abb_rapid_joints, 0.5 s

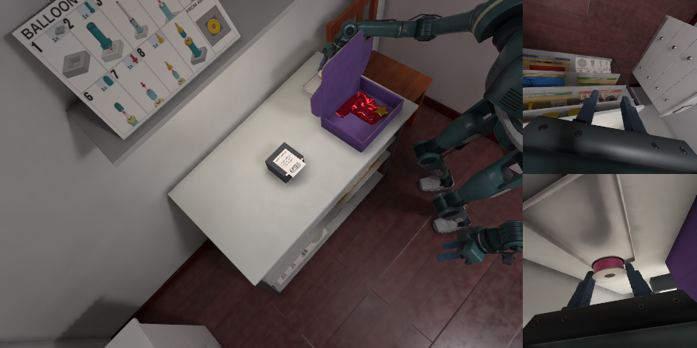R joints 27 43 -5 68 67 -67 136, 581 -450 69, 57 31 -77, -48 88 0, 54. L joints -35 55 34 128 58 -68 -34, 376 417 136, 57 -6 -82, 64 65 40, 40. Torso joints 382. Base. Camera 757 596 1247, 13 -45 -88, -97 11 -20
T_ROB_R: MoveAbsJ [27.3,43.0,-4.8,67.8,67.2,-67.2,135.9], vmax, fine, tool0;
T_ROB_R: g_MoveTo 54.1;
T_ROB_L: MoveAbsJ [-35.1,55.3,34.3,128.3,58.4,-67.6,-34.4], vmax, fine, tool0;
T_ROB_L: g_MoveTo 39.8;
Set_torso [382.3];
Set_base [0.0,0.0,0.0];

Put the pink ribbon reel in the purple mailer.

T_ROB_R: MoveAbsJ [-1.4,54.0,16.3,88.2,79.0,-69.8,137.9], vmax, fine, tool0;
T_ROB_R: g_MoveTo 44.1;
T_ROB_L: MoveAbsJ [-35.1,55.2,34.2,128.3,58.3,-67.5,-34.4], vmax, fine, tool0;
Set_base [0.1,0.0,0.0];
